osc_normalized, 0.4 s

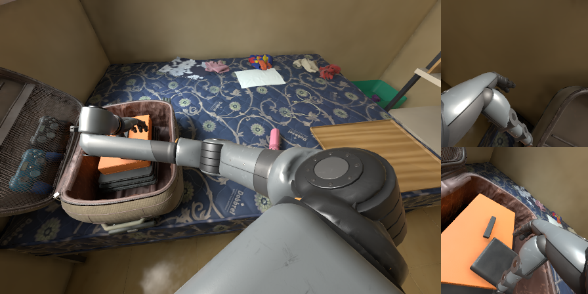R 694 -56 217, 1 0 -100, 75 -66 1, 96, tips 17 -12 122, 29 101 125, 6 104 125, -18 105 121. L 554 469 334, 90 -13 -41, 4 -92 39, 96, tips 17 13 122, 29 -106 123, 6 -107 125, -18 -107 121. Base. Head -38 50. Camera 111 -47 722, 51 -40 -76, -62 -79 0

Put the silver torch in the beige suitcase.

[-0.080, -0.583, 0.086, -0.002, 0.009, 0.072, -0.45, 0.000, -0.007, -0.015, -0.007, -0.086, -0.004, 0.000, -0.090, -0.004, 0.007, -0.091, -0.001, 0.000, 0.000, 0.000, 0.000, 0.000, 0.000, -1.00, 0.000, 0.000, 0.000, 0.000, 0.000, 0.000, 0.000, 0.000, 0.000, 0.000, 0.000, 0.000, 0.000, 0.000, 0.000, 0.000, 0.000]
